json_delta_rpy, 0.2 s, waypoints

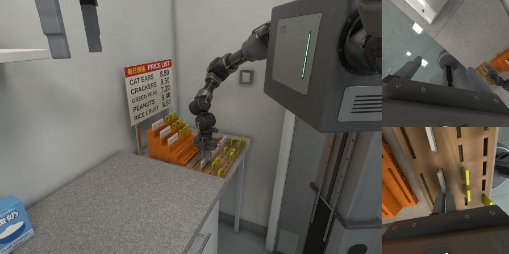R 315 -386 852, 0 0 -100, -87 49 0, 5. L 563 220 1422, 0 0 -100, 0 -100 0, 110. Base. Camera 405 584 1435, -2 -92 -38, -100 3 -2

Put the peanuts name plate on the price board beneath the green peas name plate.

{"right": {"position": {"x": 2.9, "y": -3.0, "z": 27.8}, "rotation": {"roll": 0.0, "pitch": -0.1, "yaw": 0.0}, "grip": 0.00}, "left": {"position": {"x": -0.1, "y": 0.2, "z": 0.0}}}
